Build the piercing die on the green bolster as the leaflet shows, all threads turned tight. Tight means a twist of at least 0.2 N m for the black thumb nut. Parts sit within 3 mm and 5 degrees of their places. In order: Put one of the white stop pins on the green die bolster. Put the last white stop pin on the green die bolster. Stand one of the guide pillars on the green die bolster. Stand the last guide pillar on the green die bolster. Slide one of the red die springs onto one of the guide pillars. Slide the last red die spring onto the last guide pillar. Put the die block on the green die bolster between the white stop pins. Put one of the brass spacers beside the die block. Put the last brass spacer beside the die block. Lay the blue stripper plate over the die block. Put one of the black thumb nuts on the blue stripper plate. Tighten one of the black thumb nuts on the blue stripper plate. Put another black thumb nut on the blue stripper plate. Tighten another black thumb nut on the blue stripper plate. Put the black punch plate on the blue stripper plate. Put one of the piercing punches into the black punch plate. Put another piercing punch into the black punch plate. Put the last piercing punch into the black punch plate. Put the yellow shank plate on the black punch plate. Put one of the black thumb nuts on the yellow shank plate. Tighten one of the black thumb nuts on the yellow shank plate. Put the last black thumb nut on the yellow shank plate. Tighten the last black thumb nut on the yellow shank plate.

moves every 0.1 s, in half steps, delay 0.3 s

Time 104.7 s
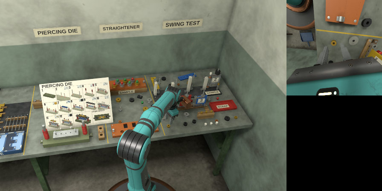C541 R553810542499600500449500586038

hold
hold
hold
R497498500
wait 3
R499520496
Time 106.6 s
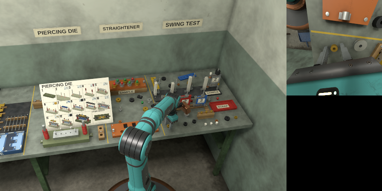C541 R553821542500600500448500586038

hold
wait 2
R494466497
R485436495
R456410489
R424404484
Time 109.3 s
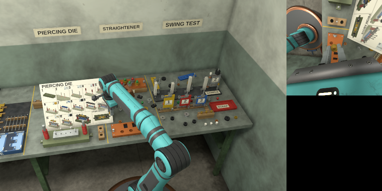C541 R460776525501600501448500586020

R352484470
R352488470
R349496470
R349502470
R351512471
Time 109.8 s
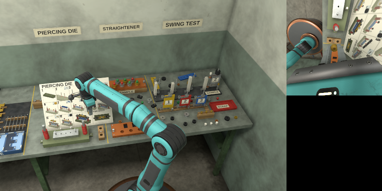C541 R430771520501600500449500586020

R353524472
R363546473
R376568475
R400596480
R428616486
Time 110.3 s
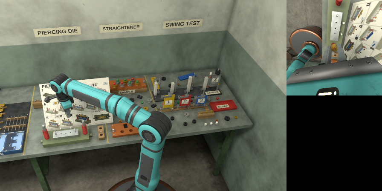C541 R400772514501600500448500586020

R458618491
R480604497
R494570497
hold
hold
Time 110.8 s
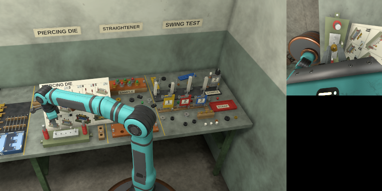C541 R381790511501600500448500586020

R501502499
hold
hold
hold
hold
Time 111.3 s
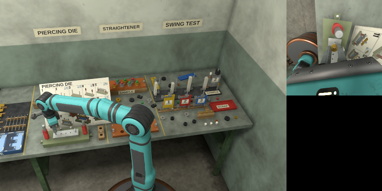C541 R380799510500600500448500586020

R504496499
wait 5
R500498500
R500502500
R500506500
R503510500
R504512499
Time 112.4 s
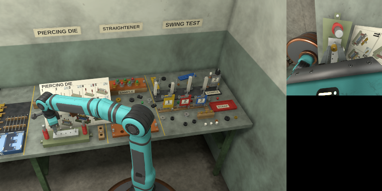C541 R380799510500600500448500586020

R503512497
R501512499
R501512499
R501512499
R501510499
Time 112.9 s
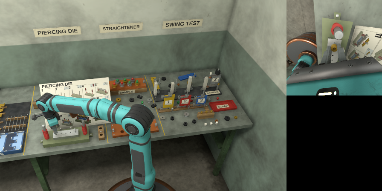C541 R380802511500600500448500586020

R503506500
hold
R501500499
hold
R502498496
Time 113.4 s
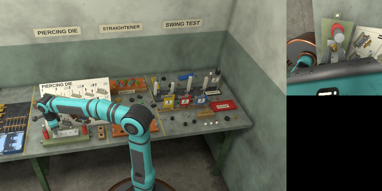C541 R380805511500600500448500586020

hold
R506498497
R504500499
R504506499
R504510499
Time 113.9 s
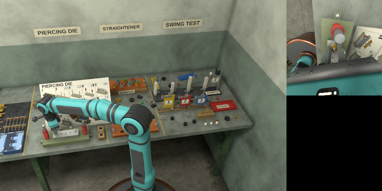C541 R380805511500600500448500586020

R503512497
R501512499
R501514499
R501512499
R501508499
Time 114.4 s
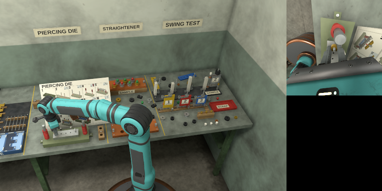C541 R380807511500600500448500586020

hold
hold
hold
R501498499500500500513
hold
hold
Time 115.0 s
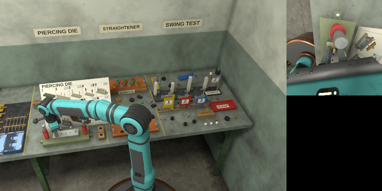C541 R380809511500600500448500586020

R503496497
R503492497
R503470497
R503442500
R504408499500496500500
R510386502500494500500
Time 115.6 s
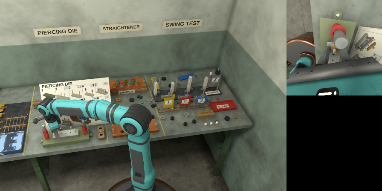C541 R380809511500600500448500586033

R528374503501492499500
R552376508501490499500
R583390514501488499500
R607408519501488499500
R627432522501488499500
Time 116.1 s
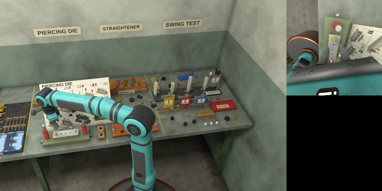C541 R382789511501600500446500584033

R637450524503488497500
R644464526503488497500
R647472526503488497500
R647480526503488497500
R648486524503490497500
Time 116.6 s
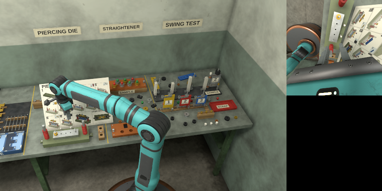C541 R405774515501600501439500579033

R648492524503490497500
R649494526503488497500
R648496527503488497500
R648500527502488496505
R648502527502488496500
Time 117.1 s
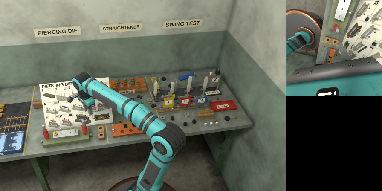C541 R434770521502600503433500574033

R648504527503488497500
R648506527503490497500
R648508527503490497500
R648508527503490497500
R648510527504488496500
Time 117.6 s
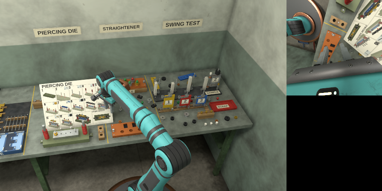C541 R464771527503600504426500568038

R648510527504488496500
R648512527504488496500
R648514527502488496500
R648516527502488496500
R648516527502488496500
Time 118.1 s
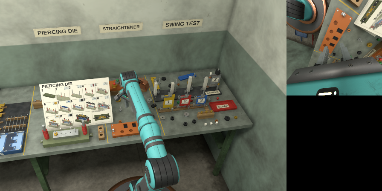C541 R494773532503600505421499562038

R647516528504488496500
R648516530504490496500
R649518529503490497500
R649518529503490497500
R649520529503488497500
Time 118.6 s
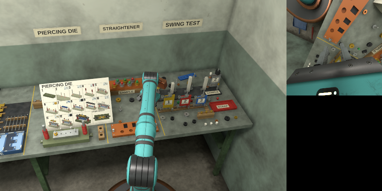C541 R523776538504600507416499555038

R648522527502488496500
R648522527502488496500
R648522527503488497500
R649522529503488497500
R648524527503488497500
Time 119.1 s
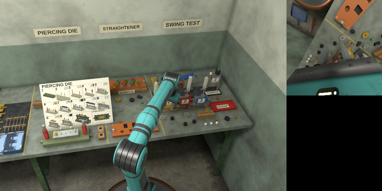C541 R553780543504600509412499548038

R648524527503488497500
R648526527503490497500
R648526527503490497500
R647528528503488497500
R647528528503488497500
